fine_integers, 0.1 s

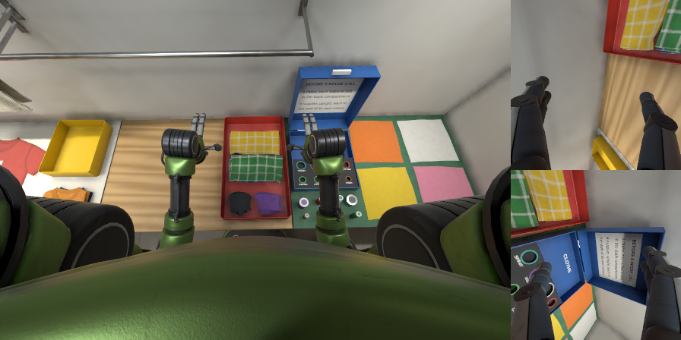R 479 -185 291, 80 0 -60, 60 1 80, 126, tips 0 -75 145, 12 74 147, -12 74 147. L 477 195 291, 80 1 -60, -60 0 -80, 126, tips 0 75 146, 12 -74 147, -12 -74 147. Base. Head 0 69. Camera 88 0 944, 36 0 -93, 0 -100 0
47863,-18538,29112,16586,16762,8282,12610,0,-7537,14541,1151,7406,14670,-1151,7400,14652,47745,19513,29066,-16699,16588,-8227,12610,0,7497,14563,1151,-7417,14688,-1152,-7396,14672,0,0,0,5,11990

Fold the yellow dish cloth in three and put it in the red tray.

done
